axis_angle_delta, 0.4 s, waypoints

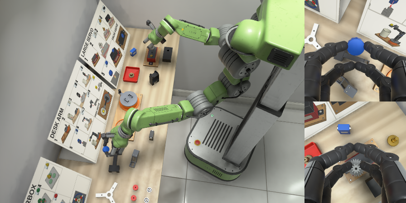R 594 9 144, 54 -8 -84, -15 -99 0, 0, tips 18 -8 146, 18 5 146, -18 15 146, -18 -13 147. L 416 638 154, 37 39 -85, 73 -68 0, 23, tips 18 20 147, 18 -19 146, -18 -7 142, -18 7 142. Base. Camera 14 884 1276, 28 -42 -86, -86 -51 -3

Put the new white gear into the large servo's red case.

right position: 0.8 -1.4 -3.8; rotation: -0.17 -0.14 -0.98 2.8; gripper: 0.0; thumb: 0.0 0.3 -0.2; index: 0.0 -0.4 -0.1; middle: 0.0 -0.4 -0.1; ring: 0.0 0.4 -0.1
left position: 0.0 0.0 0.0; gripper: 0.8; thumb: 0.0 -1.1 -0.3; index: 0.2 1.7 -0.6; middle: 0.0 0.2 -0.1; ring: 0.0 -0.2 -0.1
base: 0.0 0.0 -0.1
